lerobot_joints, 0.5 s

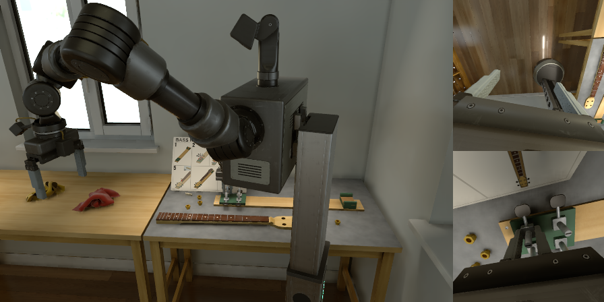R joints 55 58 -100 98 -52 -23 17, 371 -411 850, 0 0 -100, -95 -30 0, 25. L joints -17 133 18 111 -69 36 132, 418 476 1332, 0 0 -100, 0 -100 0, 110. Torso joints 925. Base. Camera -228 969 1692, 37 -85 -38, -92 -39 -2
{"right_j1.pos": 54.5, "right_j2.pos": 57.6, "right_j3.pos": -99.6, "right_j4.pos": 98.4, "right_j5.pos": -51.8, "right_j6.pos": -23.5, "right_j7.pos": 16.8, "right_grip.pos": 23, "left_j1.pos": -17.3, "left_j2.pos": 132.7, "left_j3.pos": 18.5, "left_j4.pos": 111.2, "left_j5.pos": -69.1, "left_j6.pos": 35.6, "left_j7.pos": 131.7, "left_grip.pos": 100, "t1.pos": 924.9, "forward.pos": 0.0, "left.pos": 0.0, "turn_left.pos": 0.0}

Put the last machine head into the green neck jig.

{"right_j1.pos": 53.4, "right_j2.pos": 56.6, "right_j3.pos": -99.6, "right_j4.pos": 96.2, "right_j5.pos": -50.4, "right_j6.pos": -23.2, "right_j7.pos": 16.1, "right_grip.pos": 0, "left_j1.pos": -17.4, "left_j2.pos": 132.7, "left_j3.pos": 18.5, "left_j4.pos": 111.2, "left_j5.pos": -69.1, "left_j6.pos": 35.6, "left_j7.pos": 131.7, "left_grip.pos": 100, "t1.pos": 924.9, "forward.pos": -0.2, "left.pos": 0.0, "turn_left.pos": 0.0}
